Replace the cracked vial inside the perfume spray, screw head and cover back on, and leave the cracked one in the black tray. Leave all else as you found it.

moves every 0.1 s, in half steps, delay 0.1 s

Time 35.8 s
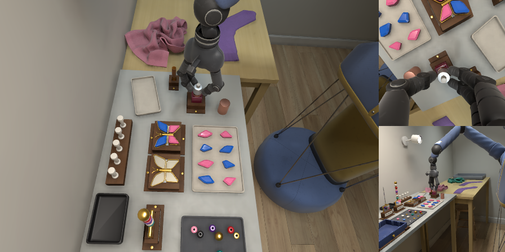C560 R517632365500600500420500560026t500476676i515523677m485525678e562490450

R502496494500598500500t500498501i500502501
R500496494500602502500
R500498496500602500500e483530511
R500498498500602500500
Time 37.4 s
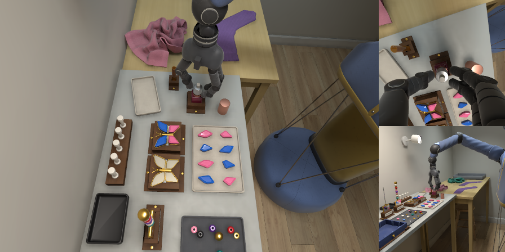C560 R516632366500600500585500447032t500472677i515526678m485527678e550515464

R504496498500596500500t500504499i500497499m500498499
R504496500500596500500t500501500i500498500m500498500e493522507
R504498500500596500500t500504499i500497499m500497500
R504498498500598502500t500499500i500500501m500499500
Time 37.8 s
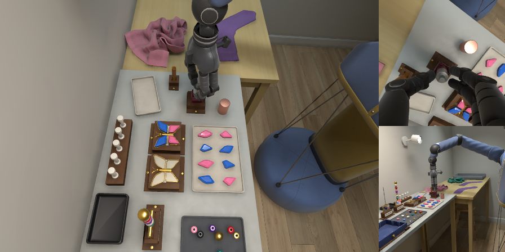C560 R516632366500600500538500408028t500475676i515524678m485525678e549519465

R504498498500598500500i500501500e492520503
R506498498500596500500i500501500
R506496498500596500500
R504498496500594500500e494518502
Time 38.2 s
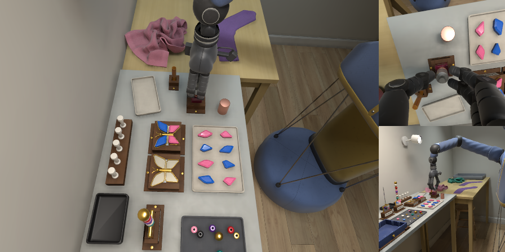C560 R517632366500600500460500408028t500474676i515525678m485524678e547524467

R502498498500590500500e505486492
R504498496500580500500t500504500i500495500m500496500e511464489
R504496496500564500500e515454487
R504496498500540500500t500504500e513464489
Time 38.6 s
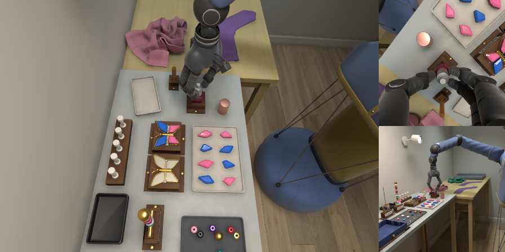C560 R517632366500600500419500441025t500476676i515523678m485523678e549520465

R502498500500516500500t500504500i500495500m500496500
R502498500500504500500t500504500i500495500m500501500
Rt500499500
Rt500505498i500496499m500495499
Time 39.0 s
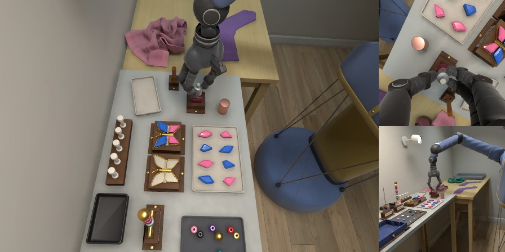C560 R517632366501600500412501452019t500479677i515518678m485522678e550515464

R502496498500488502500t500515494i500489496m500487496
R502496498500472500500t500517493i500489495m500487496
R502496500500446500500t500518492i500487494m500486495e502492496
R502498500500420500500t500518492i500487494m500484494
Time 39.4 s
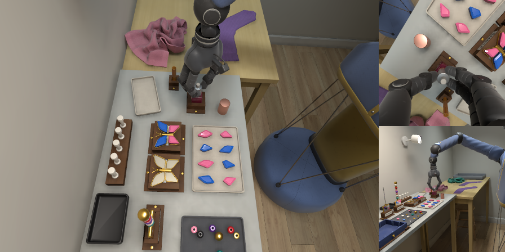C560 R517632366500600500424500435014t500481675i515516677m485520678e551514464

R502496500500404500500t500520491i500486494m500483493e507480493
R500496500502400500500t500522490i500484494m500481493
R498496500502400500500t500525488i500482492m500478491e509476489
R500496498500400500500
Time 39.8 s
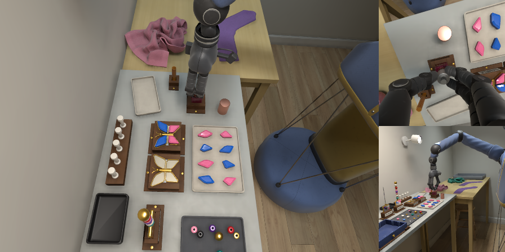C560 R516632366500600500486500401013t500482675i515515677m485520677e553509462

R500496498500398500500e509478491
R500496498500398500500
R500496498500400500500e509478485
R500496498500400500500
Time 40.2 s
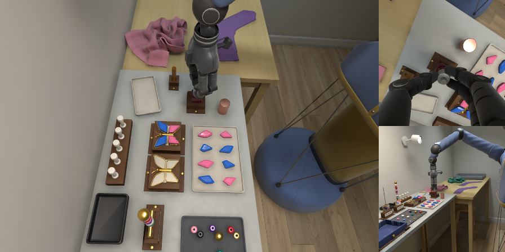C560 R516632366500600500556500417013t500482675i515515677m485520677e555503459

R500496496500398500500e509476483
R502496496502398500500
R502496494502398500500
R502496494500400500500e511478483
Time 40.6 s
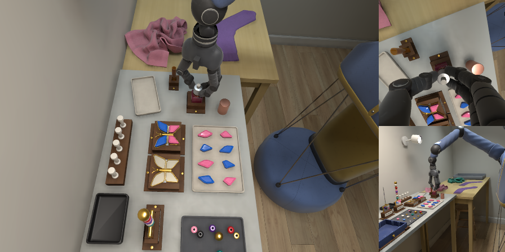C560 R516631366500600501597500477013t500482675i515515677m485520677e557498455

R502496496500400500500
R504496496500400500500e512474481
R502496496500398500500
R502496496500398500500e514476479
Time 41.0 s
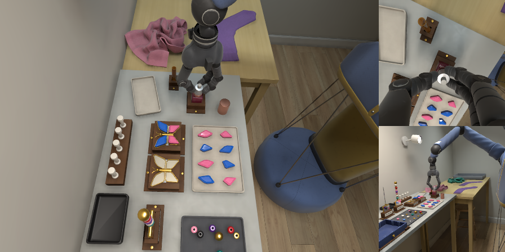C560 R516631365500600500591499540013t500482675i515515677m485520677e560493452

R504496498500400500500
R504496498500400500500e514476479
R504496498500400500500
R506496498500398500500e514474475
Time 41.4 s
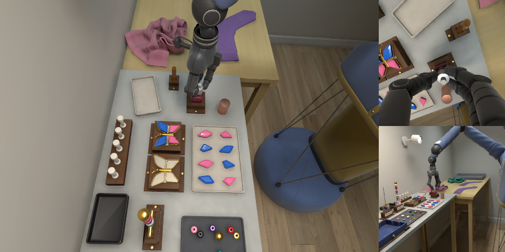C560 R516631365500600501532499595013t500482675i515515677m485520677e564486446

R506496498500398500500
R506496498500400500500e516476475
R506496500500400498500
R504496500500400498500e518478473
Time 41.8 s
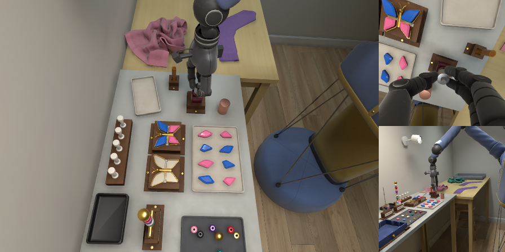C560 R516631365500600500468500595013t500482675i515515677m485520677e567481442

R504496500500398500500
R504492500500404500500e511486485
R504492500500420500500e489512517
R502490500500442500500e475530538
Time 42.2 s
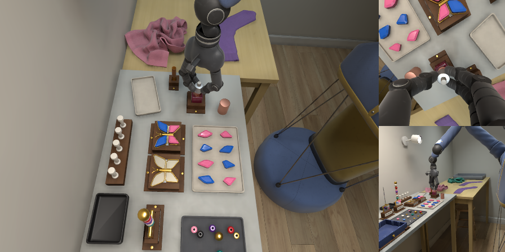C560 R517630365500600500411500545013t500482675i515515677m485520677e570477438

R500486500500470500500e479528536
R500482498500490500500e490516521
hold
hold
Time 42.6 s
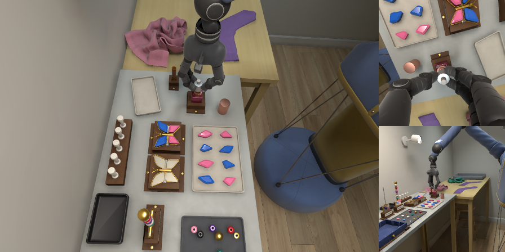C560 R517628365500600500405500532013t500482675i515515677m485520677e568480443

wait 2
Ri500484493m500477490
hold
R502498500
hold
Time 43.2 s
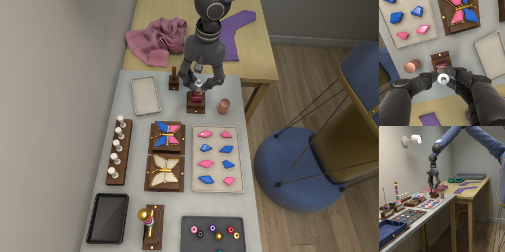C560 R517628366500600500405500533013t500482675i515515677m485520677e568480444

hold
hold
R502474498t500522490i500485494m500479491e497508516
R502450498500502500500t500519492i500488496m500482493e497512534
R496434506500510500500t500517493i500490496m500484493e494518548
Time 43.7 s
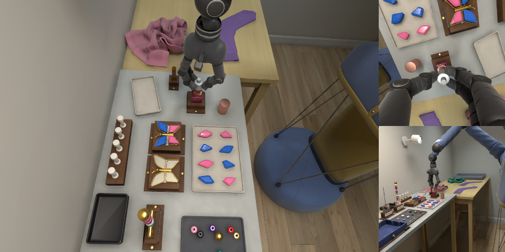C560 R517623366500600500406500533013t500482675i515515677m485520677e569481447

R487436517500522500500t500515494i500491497m500485494e494516546
R461456539502552502500t500513495i500492497m500486495e479542557
R439482561502580502500e460574567
R426498576502594502500t500512495i500493497m500487495e459582565
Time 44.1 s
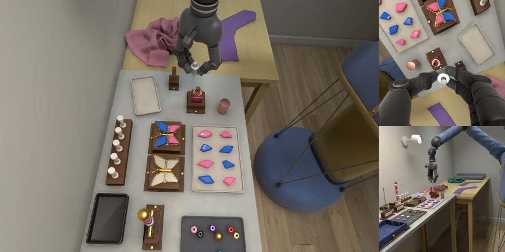C560 R511614372499600500418499557014t500481676i515515677m485520677e567484456

R430502575504590502500t500512496i500493498
R450508552504568502500t500511496
R472512530504544502500i500494498
R489510511502522502500
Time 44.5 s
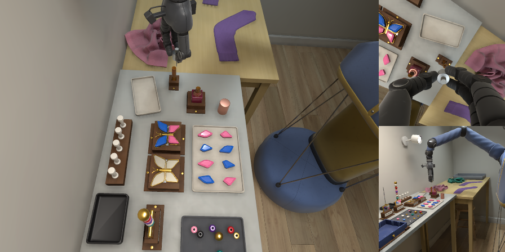C560 R498616386500600502462498592015t500481676i515515677m485520677e562497467

R498502504
Rm500488496
hold
R502500496
R500510496
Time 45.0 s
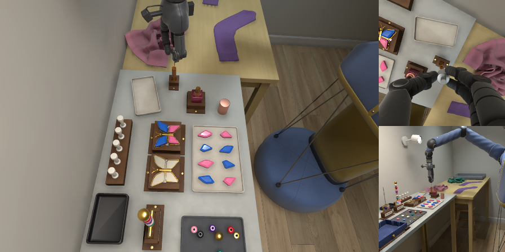C560 R497617387499600503467497594015t500481676i515515677m485520677e561498468

R500524496
R500538498
R502544498
R502548498
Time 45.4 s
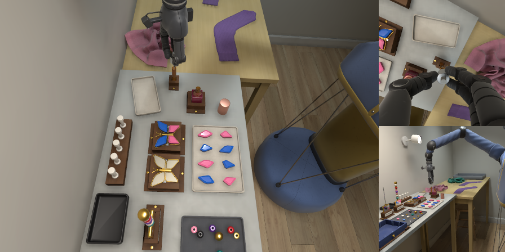C560 R496622387499600503467497594015t500481676i515515677m485520677e559501467

R502548498
R502538498
R502524498
R502510498
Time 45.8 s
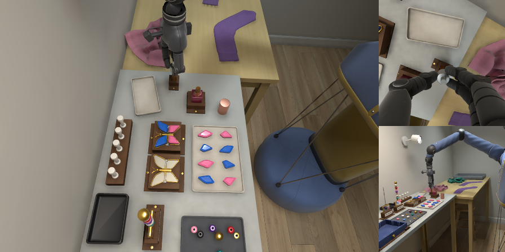C560 R496633387499600503467497594015t500481676i515515677m485520677e555507467

hold
hold
hold
R502498500500498500500t500505498i500497499m500494498
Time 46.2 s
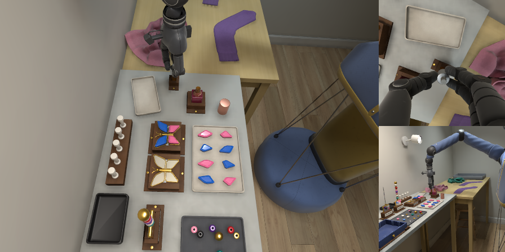C560 R496634386499600503467497594015t500481676i515515677m485520677e555508467

R504498500500496500500t500499500i500499500m500499500
R504498498500496500500t500499500i500502500m500502500
R502494498500496500500t500498500i500503500m500503500
R502476498t500497500i500504500m500504500e506486495
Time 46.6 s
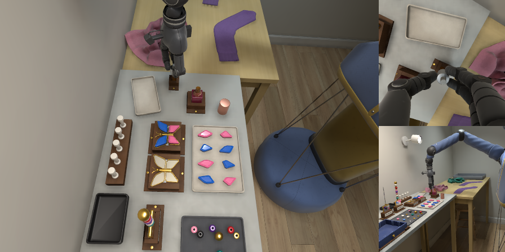C560 R496634387499600503465497593019t500479676i515517678m485523678e555507468

R504456496t500492500i500511500m500508500
R515440485i500511500
R528442472502500500500t500501500i500502500m500497500
R548462450502502500500
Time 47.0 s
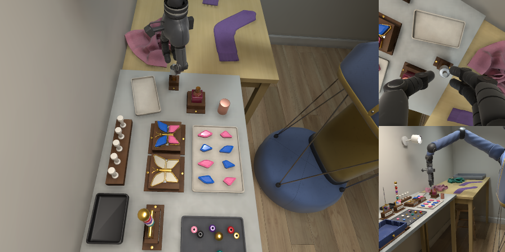C560 R499624384499600503464497593033t500472676i515527678m485529678e559501466

R566488429504502500500
R573498422504502500500
R568500425502504500500e490494453
R553508446
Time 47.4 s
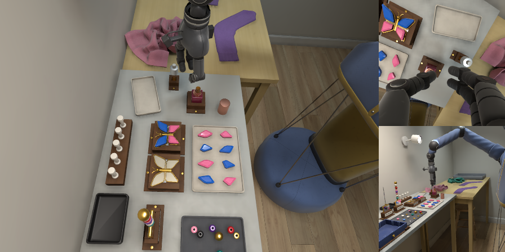C560 R512622369498600505466494594024t500477676i515523678m485523678e558498457

R533514467
R515512485t500499501
R506504496500500500500
hold
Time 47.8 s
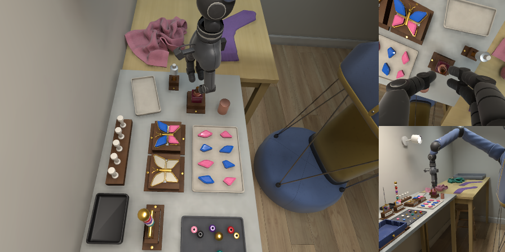C560 R516625365498600505467495594024t500476677i515523678m485523678e556499454

hold
hold
hold
R502514498t500502499
R502528498t500504499i500499500m500499500
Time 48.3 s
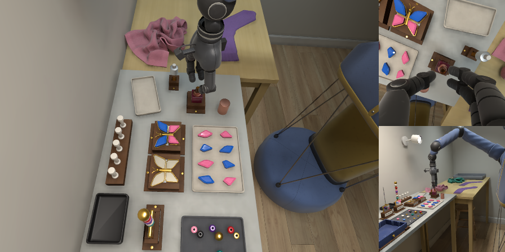C560 R517625365498600505467495594025t500476677i515523678m485523678e556500454

R502534498t500506500i500496501m500496501
R502528498m500496500
R504516498t500504500i500496500m500495500
Rt500505500i500494500m500495500
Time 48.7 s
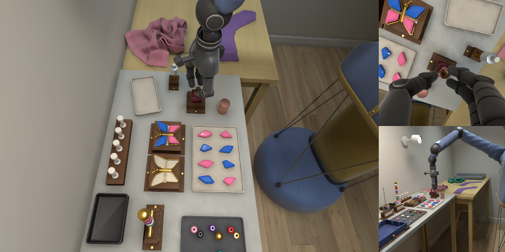C560 R517632365498600505467495594016t500481677i515520678m485519678e554503454

Rt500505500i500494500m500495500
Rt500505500i500495500m500495500
Rt500505500i500494500m500495500
Rt500505500i500494500m500495500
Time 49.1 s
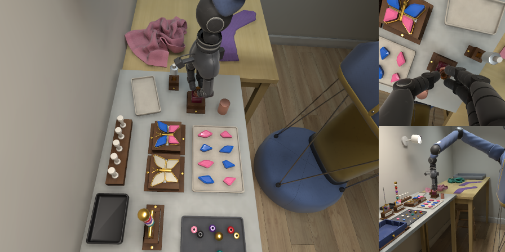C560 R517632365498600505467495594006t500486677i515514678m485514678e554503454

Rt500499500i500494500m500500499
Rt500502499i500498499m500498499
R502494498t500504498i500497498m500497499
R502476498i500498498
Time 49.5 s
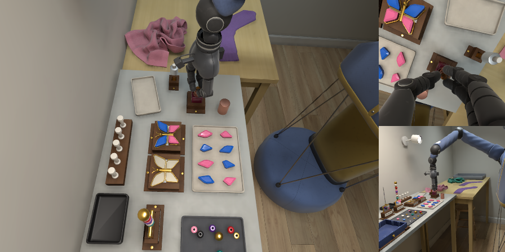C560 R517632365498600505467495594003t500487677i515511679m485513678e554503454

R502452498
R502432498e522466504
R508426503e526462506
R524436522e528468528
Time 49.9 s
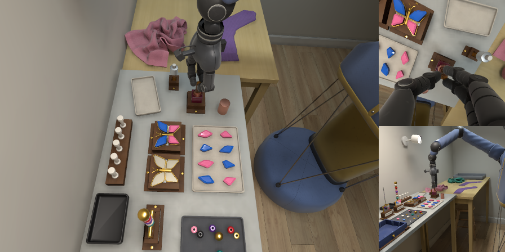C560 R517624365498600505467495594002t500488677i515511678m485512678e557499455

R546456546e530480555
R565478567e532490577
R570494574e530500581
R556522557e513516559
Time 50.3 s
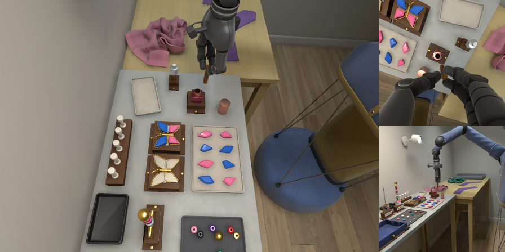C560 R525614373498600505467495594002t500488677i515511678m485512678e564493466

R534546531e493528532
R515562511e479536508
R506564502e474538500
R504558498e474536496
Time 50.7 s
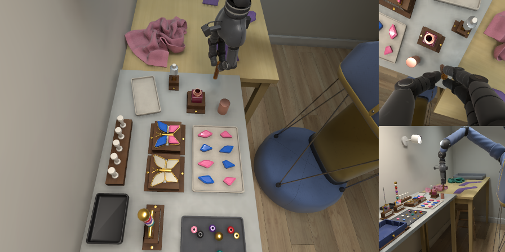C560 R533624382498600505467495594002t500488677i515511678m485512678e563499473

R502546498e480530496
R502524498
R504506498
hold
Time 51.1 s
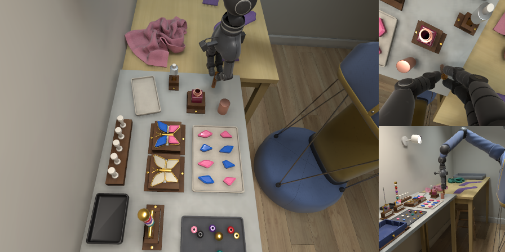C560 R533633382498600505467495594002t500488677i515511678m485512678e560502472

hold
hold
hold
R500502498
R502506498
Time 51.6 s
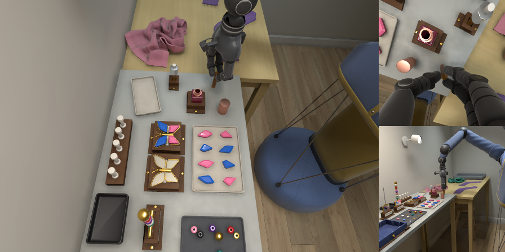C560 R533633382498600505467495594002t500488677i515511678m485512678e560502473

R502508500
R502508500
R502506498
R502506498t500503499i500498499
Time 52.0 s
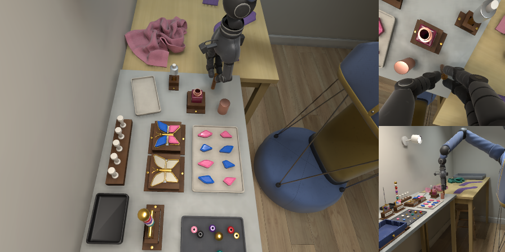C560 R533635382498600505467495594002t500488677i515511678m485512678e560503473

R502506498t500501500i500499500m500499500
R504508498t500499500i500501500m500501500
R504508500t500497500i500503500m500503500
R502506500t500499500i500501500m500501500
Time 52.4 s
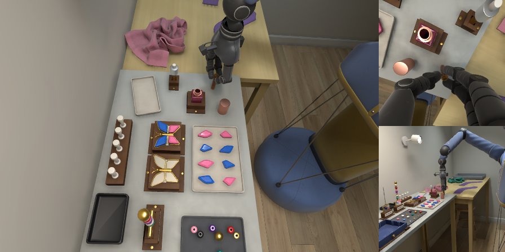C560 R533637382498600505467495594003t500487677i515512678m485513678e559504472

R502504498t500499500i500502500m500502500
Rt500494500i500506500m500506500
Rt500490500i500510500m500510500
Rm500507500
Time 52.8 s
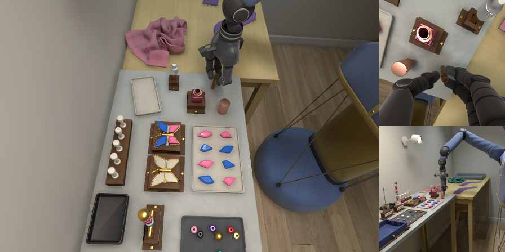C560 R533638382498600505467495594011t500483677i515516678m485517678e558505472

Ri500505500
hold
hold
hold
hold
